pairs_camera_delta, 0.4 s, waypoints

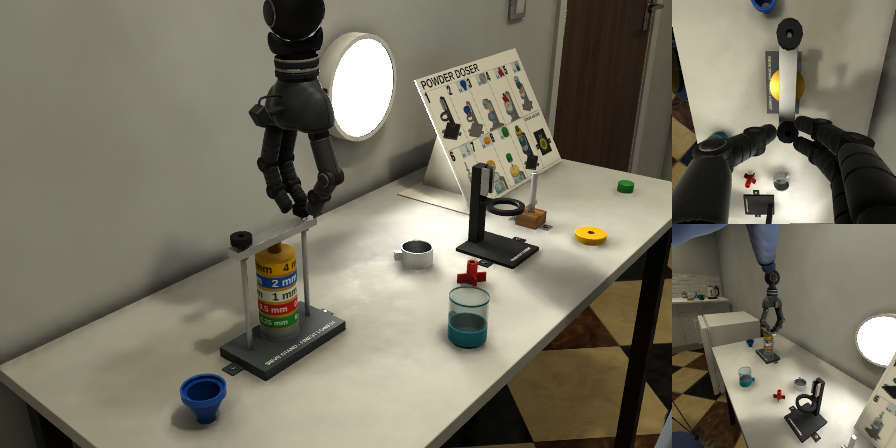R -46 -36 1036, 3 91 41, -72 -27 64, 22, tips 0 -21 176, 15 23 178, -15 24 179. Base. Camera 604, -2 -91 -41

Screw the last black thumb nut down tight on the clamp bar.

rotation rx=-0.4 ry=-8.5 rz=-3.8 grip=+7 thumb thumb_x=+0 thumb_y=-5 thumb_z=+0 index index_x=+0 index_y=+3 index_z=+0 middle middle_x=+0 middle_y=+2 middle_z=-1 | base forward=+0 left=+0 turn_left=+0.0
